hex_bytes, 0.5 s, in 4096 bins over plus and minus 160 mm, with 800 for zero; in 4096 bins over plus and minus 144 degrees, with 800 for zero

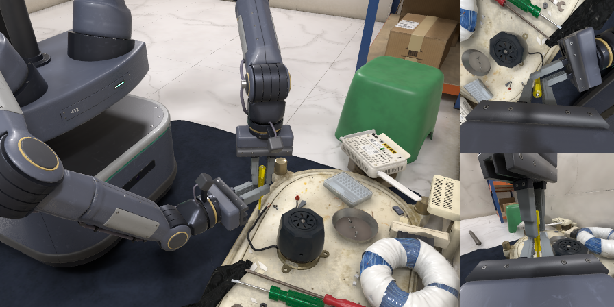R 67 566 669, 84 0 54, 54 0 -84, 13. L 67 540 670, 0 100 0, -100 0 -5, 18. Camera 790, 0 58 81, 100 0 0

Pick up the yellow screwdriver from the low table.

8028028088007FD7FAB5F7FD80A7FA802801801FFF
